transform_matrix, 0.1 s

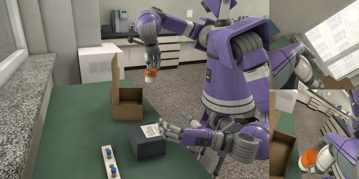R 347 7 1170, 0 0 -100, -45 -89 1, 49, tips 15 16 124, 21 80 126, 4 79 125, -12 74 122. L 332 362 1106, 42 -90 8, -91 -42 0, 76, tips 15 -1 125, 21 -93 126, 4 -92 126, -13 -93 121. Base. Camera 511 914 1455, -8 -92 -39, -100 9 -1
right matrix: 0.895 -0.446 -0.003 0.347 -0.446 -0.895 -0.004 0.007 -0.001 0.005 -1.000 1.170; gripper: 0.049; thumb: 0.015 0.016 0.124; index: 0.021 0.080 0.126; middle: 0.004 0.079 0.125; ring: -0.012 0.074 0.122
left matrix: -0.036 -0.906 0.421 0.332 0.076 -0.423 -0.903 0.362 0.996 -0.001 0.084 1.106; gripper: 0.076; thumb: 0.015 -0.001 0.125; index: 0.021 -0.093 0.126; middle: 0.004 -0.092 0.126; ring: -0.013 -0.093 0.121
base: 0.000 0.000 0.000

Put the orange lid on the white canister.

right matrix: 0.895 -0.446 -0.003 0.346 -0.446 -0.895 -0.004 0.007 -0.001 0.005 -1.000 1.170; gripper: 0.034; thumb: 0.017 0.045 0.117; index: 0.021 0.063 0.123; middle: 0.005 0.067 0.122
left thumb: 0.015 -0.002 0.125; ring: -0.013 -0.094 0.121
base: 0.000 -0.001 -0.005
